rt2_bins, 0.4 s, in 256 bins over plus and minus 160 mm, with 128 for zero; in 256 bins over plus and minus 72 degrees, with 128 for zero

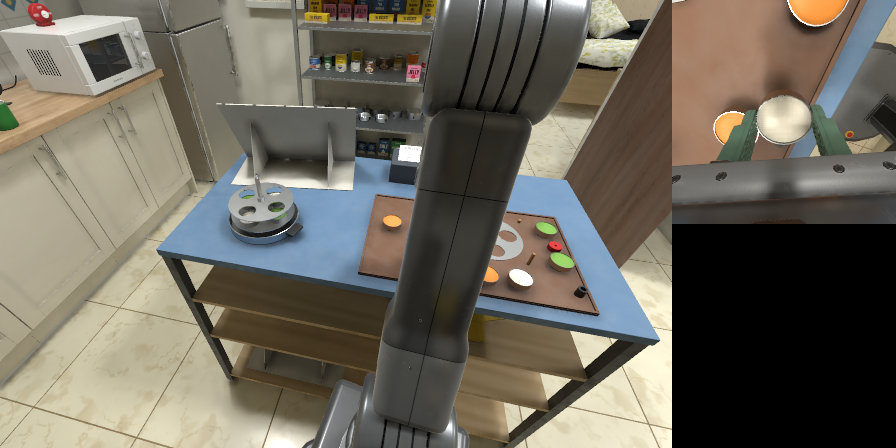R 469 -19 61, 0 0 -100, -83 -56 0, 52. Base. Camera -90 30 616, 70 28 -66, 37 -93 0

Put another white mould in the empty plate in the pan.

0 103 194 151 128 128 128 157 128 128 128
